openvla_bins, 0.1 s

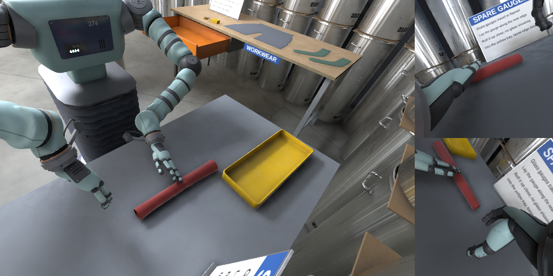R -280 138 493, -20 65 73, 83 50 -22, 63, tips 13 1 104, 18 77 105, 3 77 105. L -153 130 644, -8 98 16, -77 -16 62, 25, tips 47 -87 63, 23 -120 81, 6 -129 86. Base. Camera 550, 12 -70 -70

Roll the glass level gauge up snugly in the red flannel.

128 128 128 128 128 128 201 128 128 128 128 128 128 128 128 128 126 126 130 128 128 128 75 128 128 128 128 128 128 128 128 127 128 128 128
